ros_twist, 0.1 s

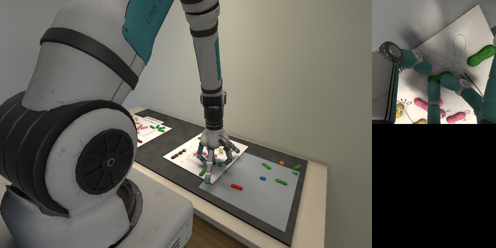R 519 20 22, 0 -14 -99, 5 99 -14, 19, tips 0 -18 133, 113 -37 129, 10 14 132, -10 14 132, -112 -37 130. Base. Camera -16 -209 453, 74 51 -43, 58 -81 3

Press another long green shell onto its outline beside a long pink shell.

twist: {linear: {x: -0.004, y: 0.001, z: -0.015}, angular: {x: 0.00, y: 0.00, z: 0.00}}
gripper: {position: 0.020}
thumb: {thumb_x: 0.000, thumb_y: 0.000, thumb_z: 0.000}
index: {index_x: 0.000, index_y: 0.000, index_z: 0.000}
middle: {middle_x: 0.000, middle_y: 0.000, middle_z: 0.000}
ring: {ring_x: 0.000, ring_y: 0.000, ring_z: 0.000}
little: {little_x: 0.000, little_y: 0.000, little_z: 0.000}
cmd_vel: {linear: {x: 0.000, y: 0.000}, angular: {z: 0.00}}
